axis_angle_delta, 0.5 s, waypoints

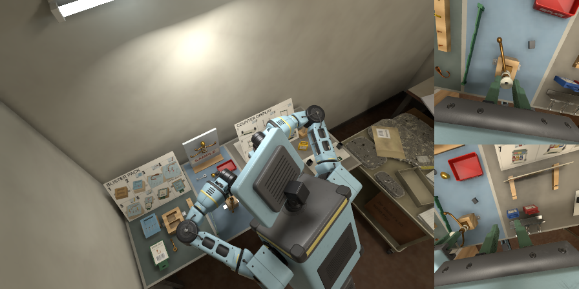R 410 -155 247, -1 0 -100, -31 -95 0, 34. L 436 61 150, 1 0 -100, -29 -96 -1, 25. Base. Camera 33 381 1394, 46 -34 -82, -70 -70 -11

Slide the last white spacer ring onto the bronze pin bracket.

right position: 0.0 0.0 0.0; rotation: 0.55 0.08 0.83 0.8
left position: -1.1 0.3 -0.6; gripper: 0.0
base: 0.0 0.0 0.0
